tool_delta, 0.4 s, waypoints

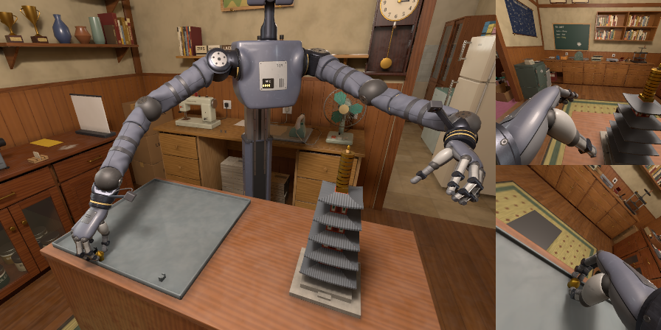R -455 545 557, 0 100 0, -40 0 -92, 19, tips 15 29 124, 24 62 126, 6 63 126, -10 40 66, -22 39 60. L 419 286 490, -67 71 -21, -1 28 96, 96, tips 15 12 123, 21 -106 124, 4 -106 125, -13 -107 122, -28 -104 102. Base. Camera 580, -1 42 91, 100 1 0

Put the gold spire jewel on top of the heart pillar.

R500500500500500500481t504533486i497485494m499485493r500500497l501500497 L500500500 B500500500
